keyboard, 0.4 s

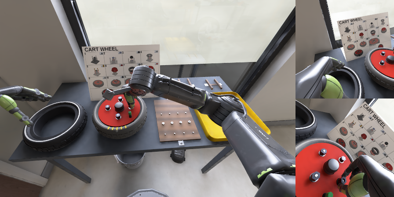R -77 402 364, 1 100 0, -50 0 87, 4, tips 15 33 124, 16 60 125, 6 44 74, -10 40 65, -22 39 59. L -383 326 273, 50 87 4, 9 0 -100, 96, tips 15 12 123, 21 -106 124, 4 -106 125, -13 -107 122, -28 -104 102. Base. Head -4 45. Camera 523, 0 71 71, 100 0 0

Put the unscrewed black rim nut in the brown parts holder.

R> r5 x4 thumb 1 9 -4 index 1 -8 -4 middle 0 0 -3 ring 0 0 -3 little 1 1 -2
